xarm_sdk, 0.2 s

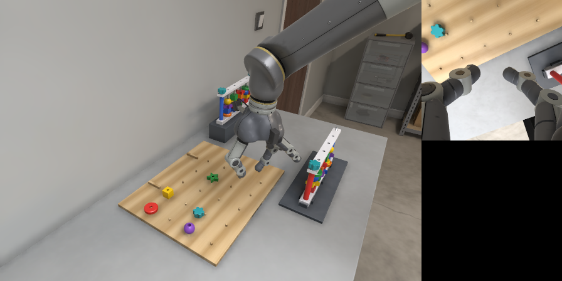R 639 -17 168, 8 -6 -100, -58 -82 1, 32, tips 0 -29 176, 30 122 159, 0 27 178, -30 125 157. Base. Camera 469 536 595, 40 -76 -52, -88 -47 1
arm.set_servo_cartesian([639.4, -16.5, 168.4, 179.6, -5.7, -35.1])
arm.set_gripper_position(179)
arm.move_thumb(0.0, -28.7, 175.8)
arm.move_index(30.3, 122.2, 159.3)
arm.move_middle(0.0, 26.6, 178.3)
arm.move_ring(-30.3, 124.9, 156.7)
base.move(0.0, 0.0, 0.0)

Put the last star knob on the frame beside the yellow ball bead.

arm.set_servo_cartesian([658.5, -2.8, 159.0, 180.1, -6.9, -26.2])
arm.set_gripper_position(180)
arm.move_thumb(0.0, -28.6, 175.8)
arm.move_index(30.3, 125.5, 156.1)
arm.move_middle(0.0, 26.5, 178.4)
arm.move_ring(-30.3, 124.3, 156.4)
